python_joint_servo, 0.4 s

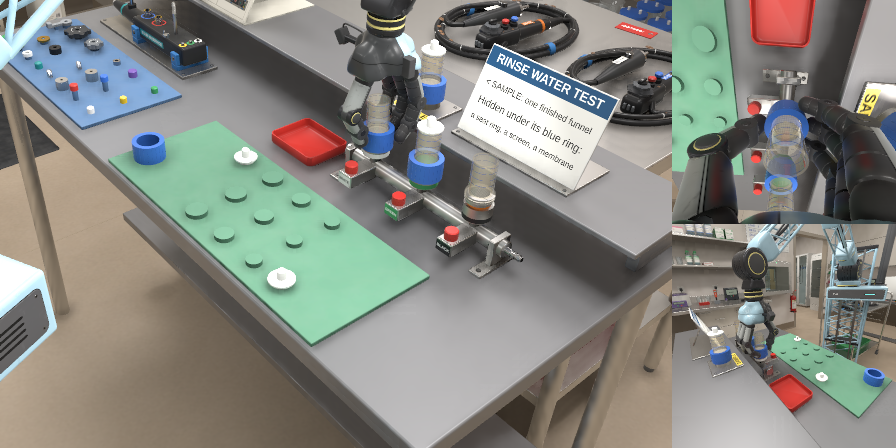R joints 11 54 -6 76 6 51 5, 844 -195 959, -1 1 -100, 92 -40 -1, 51, tips 0 -35 176, 30 27 177, 0 39 179, -30 27 176. Torso joints 596. Camera -231 -595 1626, 73 32 -60, 42 -91 4
arm.servo_j([0.184, 0.940, -0.103, 1.323, 0.113, 0.893, 0.093])
arm.gripper.move(0.051)
arm.move_thumb(0.000, -0.035, 0.176)
arm.move_index(0.030, 0.027, 0.177)
arm.move_middle(0.000, 0.039, 0.179)
arm.move_ring(-0.030, 0.027, 0.176)
torso.move(0.596)

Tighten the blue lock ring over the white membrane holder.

arm.servo_j([0.074, 0.956, -0.286, 1.326, 0.302, 0.905, 0.777])
arm.gripper.move(0.036)
arm.move_thumb(0.000, -0.022, 0.172)
arm.move_index(0.030, 0.025, 0.177)
arm.move_middle(0.000, 0.024, 0.176)
arm.move_ring(-0.030, 0.025, 0.176)
